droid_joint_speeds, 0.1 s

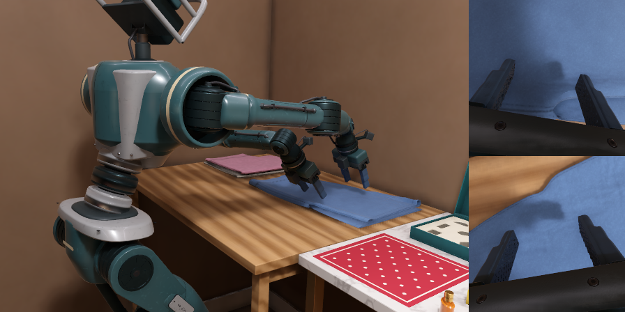R joints 84 21 -100 51 -104 58 45, 696 -199 812, 42 -4 -91, -14 -99 -2, 70. L joints 63 -13 -81 69 24 -82 73, 511 -171 808, 60 -8 -79, -14 -99 0, 70. Torso joints 323. Base. Camera -562 -1023 1227, 64 73 -23, 75 -66 2

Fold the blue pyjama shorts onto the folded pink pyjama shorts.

[-0.08, -0.04, -0.01, -0.08, -0.02, -0.08, -0.01, 0.37, 0.00, -0.01, -0.11, -0.09, 0.03, 0.12, 0.06, 0.36, 0.008, 0.000, 0.000, 0.00]
